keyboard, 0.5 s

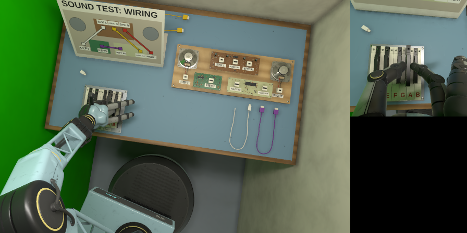R -311 1127 132, 14 87 47, 98 -7 -16, 8, tips 0 -17 176, 30 116 165, 0 14 178, -30 116 164. Base. Camera 1205, -1 100 7, 100 1 0

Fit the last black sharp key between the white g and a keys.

> f8 w1 k1 l1 x8
